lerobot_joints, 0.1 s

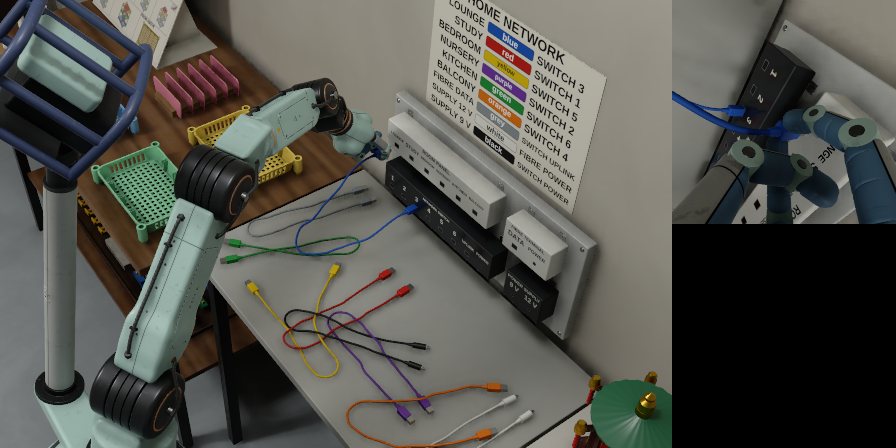R joints -29 22 74 -33 43 46, 637 253 229, 61 0 -79, 79 -1 61, 20, tips 0 29 102, 12 1 143, -13 1 144. Torso joints 114. Base. Camera -269 -919 1465, 40 59 -70, 83 -56 1
{"j1.pos": -29.1, "j2.pos": 22.0, "j3.pos": 74.2, "j4.pos": -33.4, "j5.pos": 43.0, "j6.pos": 46.1, "grip.pos": 14, "thumb_x.pos": 0.0, "thumb_y.pos": 28.6, "thumb_z.pos": 101.8, "index_x.pos": 12.3, "index_y.pos": 0.9, "index_z.pos": 143.2, "middle_x.pos": -12.5, "middle_y.pos": 0.7, "middle_z.pos": 143.6, "t1.pos": 114.0, "forward.pos": 0.0, "left.pos": 0.0, "turn_left.pos": 0.0}

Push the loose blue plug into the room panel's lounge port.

{"j1.pos": -29.0, "j2.pos": 22.5, "j3.pos": 73.5, "j4.pos": -33.9, "j5.pos": 43.0, "j6.pos": 46.1, "grip.pos": 12, "thumb_x.pos": 0.0, "thumb_y.pos": 28.5, "thumb_z.pos": 102.2, "index_x.pos": -10.3, "index_y.pos": -2.1, "index_z.pos": 130.0, "middle_x.pos": 10.1, "middle_y.pos": -3.8, "middle_z.pos": 129.9, "t1.pos": 114.0, "forward.pos": 0.1, "left.pos": 0.0, "turn_left.pos": 0.0}
